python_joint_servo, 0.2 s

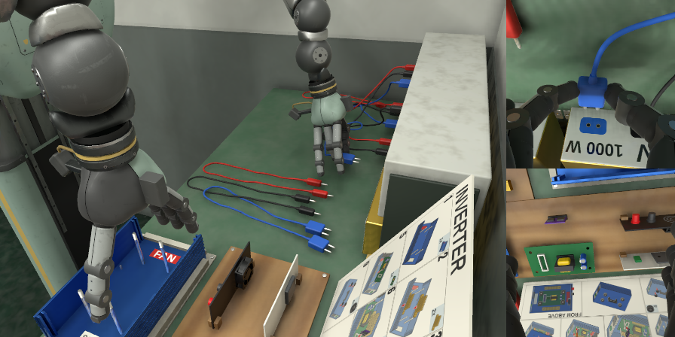R joints 123 50 -125 117 -74 15 62, 475 -282 214, 0 0 -100, 0 100 0, 126, tips 0 -75 145, 23 74 147, 0 74 147, -23 74 147. L joints 94 50 -121 102 -45 -15 45, 583 266 50, 33 -9 -94, 7 99 -7, 19, tips 0 21 144, 23 -82 144, 0 -16 146, -23 -77 145. Torso joints 780. Base. Camera 759 -521 567, -38 73 -57, 91 42 -7
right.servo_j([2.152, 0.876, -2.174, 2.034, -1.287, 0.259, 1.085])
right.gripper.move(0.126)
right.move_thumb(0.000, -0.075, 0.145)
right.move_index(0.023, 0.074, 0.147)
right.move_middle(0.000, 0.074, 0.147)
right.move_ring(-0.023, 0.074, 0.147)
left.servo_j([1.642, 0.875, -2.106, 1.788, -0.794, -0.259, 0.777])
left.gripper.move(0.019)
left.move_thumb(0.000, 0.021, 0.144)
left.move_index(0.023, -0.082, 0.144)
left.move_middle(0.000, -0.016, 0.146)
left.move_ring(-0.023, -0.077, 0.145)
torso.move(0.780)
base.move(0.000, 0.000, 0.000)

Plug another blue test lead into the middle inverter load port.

right.servo_j([2.153, 0.878, -2.174, 2.037, -1.288, 0.259, 1.086])
left.servo_j([1.614, 0.829, -2.091, 1.679, -0.768, -0.214, 0.732])
left.gripper.move(0.004)
left.move_thumb(0.000, -0.011, 0.127)
left.move_index(0.023, -0.081, 0.144)
left.move_middle(0.000, 0.027, 0.117)
